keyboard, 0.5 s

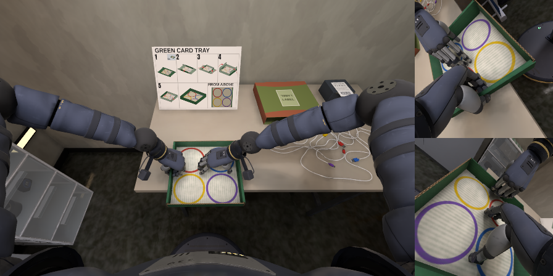R 34 647 297, -2 100 2, -100 -2 0, 96, tips 16 -9 123, 21 106 124, 4 106 125, -12 107 121, -28 104 103. L -141 635 283, -27 96 1, -96 -27 -1, 4, tips 16 -37 121, 20 -56 123, 4 -57 122, -12 -56 120, -28 -62 109. Base. Head 0 54. Camera 1462, 0 81 58, 100 0 0

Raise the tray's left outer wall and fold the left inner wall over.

R> x1 L> f5 x4 thumb 0 0 -2 ring 0 -1 0
